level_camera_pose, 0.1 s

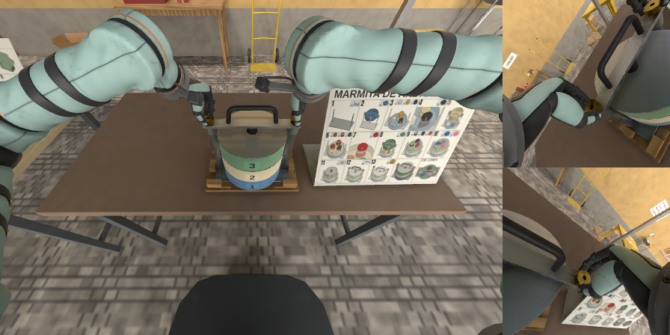R 112 275 345, 0 100 0, 34 0 94, 19, tips 3 24 103, 19 54 104, 3 57 105. L -113 274 344, 0 100 0, -32 0 -95, 19, tips 20 -24 104, 16 -58 105, 3 -53 104. Base. Head 0 43. Camera 506, 0 82 57, 100 0 0
R528569336500600500534500594019t500500500i500500500m500500500 L472568336500600500468500405019t500500500i500500500m500500500 B500500500 E500500

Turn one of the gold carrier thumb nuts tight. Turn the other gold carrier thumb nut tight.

R528569336500600500535500594004t522529487i498485495m500489496 L472568336500600500467499406004t487475489i501521493m501503498
